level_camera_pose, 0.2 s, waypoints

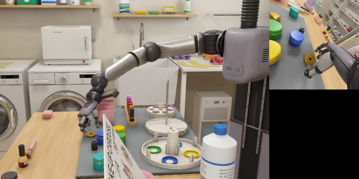R -165 454 1089, 17 98 -14, -64 0 -77, 36, tips 13 6 94, 13 73 95, 5 36 63, -8 34 56. Base. Camera 486, 0 26 97, 100 -1 0
R459614522517598486436500423036t500500500i500500500m500500500r500500500 B500500500

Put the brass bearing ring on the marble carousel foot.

R459615522517598486436500423036r500500501
